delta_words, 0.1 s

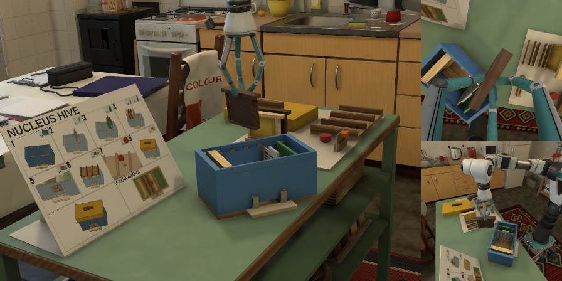R 60 390 1465, 0 100 0, 79 0 62, 18, tips 0 -21 201, 9 8 199, -10 8 199. Base. Camera 631, -2 34 94, 100 5 0

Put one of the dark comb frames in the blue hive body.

R left 12 up 4 near 69 cw 8 close 15t500522493i496484496m504486496 B500500500
